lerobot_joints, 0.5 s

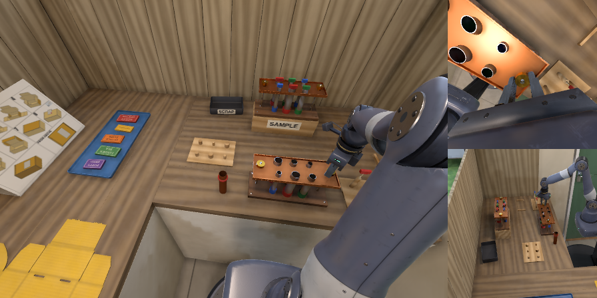R joints 18 29 91 0 60 107, 467 -132 152, 0 0 -100, 82 -57 0, 28. Torso joints 518. Base. Camera 19 166 702, 66 11 -74, 17 -99 0
{"j1.pos": 18.1, "j2.pos": 28.7, "j3.pos": 90.7, "j4.pos": 0.0, "j5.pos": 60.5, "j6.pos": 106.8, "grip.pos": 26, "t1.pos": 517.9, "forward.pos": 0.0, "left.pos": 0.0, "turn_left.pos": 0.0}

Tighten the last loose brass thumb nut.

{"j1.pos": 18.2, "j2.pos": 28.6, "j3.pos": 90.7, "j4.pos": 0.0, "j5.pos": 60.7, "j6.pos": 154.2, "grip.pos": 18, "t1.pos": 518.0, "forward.pos": -0.1, "left.pos": 0.2, "turn_left.pos": 0.0}
